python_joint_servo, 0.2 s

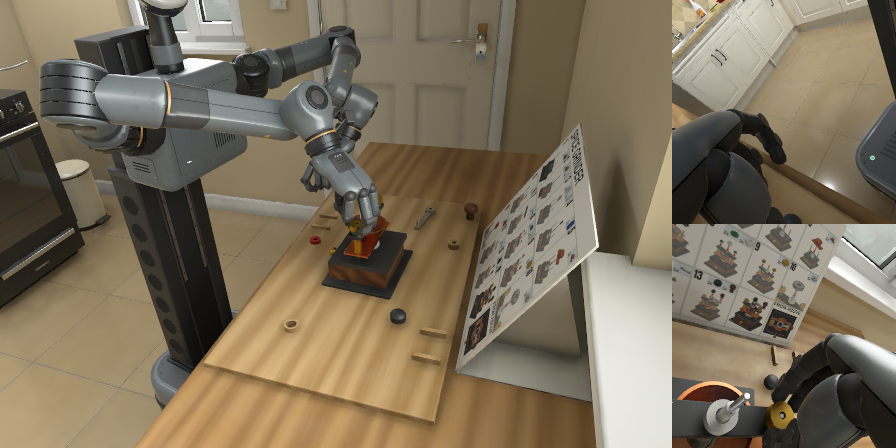R joints 112 64 -105 116 72 -71 98, 609 -130 152, -1 -1 -100, 94 -35 -1, 24, tips 16 27 124, 25 67 124, 6 69 125, -13 40 59. L joints 65 86 -62 136 123 -59 -54, 379 119 52, 0 1 -100, 33 94 1, 30, tips 17 -15 108, 27 -78 109, 6 -44 74, -13 -40 66. Torso joints 584. Base. Camera 1004 -777 610, -48 71 -52, 85 53 -7
right.servo_j([1.958, 1.125, -1.840, 2.023, 1.264, -1.237, 1.717])
right.gripper.move(0.024)
right.move_thumb(0.016, 0.027, 0.124)
right.move_index(0.025, 0.067, 0.124)
right.move_middle(0.006, 0.069, 0.125)
right.move_ring(-0.013, 0.040, 0.059)
left.servo_j([1.128, 1.493, -1.091, 2.371, 2.142, -1.033, -0.942])
left.gripper.move(0.030)
left.move_thumb(0.017, -0.015, 0.108)
left.move_index(0.027, -0.078, 0.109)
left.move_middle(0.006, -0.044, 0.074)
left.move_ring(-0.013, -0.040, 0.066)
torso.move(0.584)
base.move(0.000, 0.000, 0.000)

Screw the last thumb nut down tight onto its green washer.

right.servo_j([1.933, 1.188, -1.828, 2.058, 1.228, -1.122, 1.553])
right.gripper.move(0.028)
right.move_thumb(0.016, 0.025, 0.124)
right.move_index(0.025, 0.069, 0.124)
right.move_middle(0.006, 0.071, 0.125)
right.move_ring(-0.013, 0.041, 0.058)
left.servo_j([1.126, 1.495, -1.091, 2.370, 2.143, -1.033, -0.946])
left.move_thumb(0.017, -0.014, 0.108)
left.move_middle(0.006, -0.044, 0.075)
